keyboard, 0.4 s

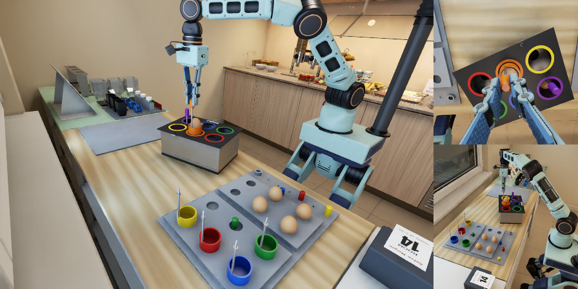R -76 221 796, 1 100 1, -80 0 60, 16. Base. Camera 491, 3 45 89, 100 -7 0

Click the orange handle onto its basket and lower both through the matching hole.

> a2 f55 s1 x16
